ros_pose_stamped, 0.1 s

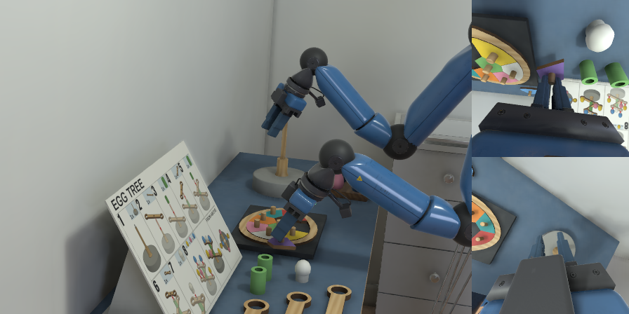R 627 -177 204, 47 4 -88, 61 -73 30, 28. L 508 250 78, 50 -5 -87, 10 99 1, 12. Base. Camera 264 1714 686, 23 -93 -28, -97 -25 5
right_pose: {position: {x: 0.6275, y: -0.1772, z: 0.2042}, orientation: {x: 0.902, y: 0.358, z: 0.232, w: 0.072}}
right_gripper: {position: 0.0282}
left_pose: {position: {x: 0.5081, y: 0.2500, z: 0.0775}, orientation: {x: 0.051, y: 0.965, z: -0.011, w: 0.258}}
left_gripper: {position: 0.0124}
base: {forward: 0.0000, left: 0.0000, turn_left: 0.000}

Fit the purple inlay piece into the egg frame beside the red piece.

right_pose: {position: {x: 0.6276, y: -0.1776, z: 0.2040}, orientation: {x: 0.902, y: 0.358, z: 0.232, w: 0.072}}
left_pose: {position: {x: 0.5124, y: 0.2114, z: 0.0969}, orientation: {x: -0.018, y: 0.966, z: 0.005, w: 0.258}}
left_gripper: {position: 0.0000}
base: {forward: 0.0001, left: -0.0002, turn_left: 0.000}
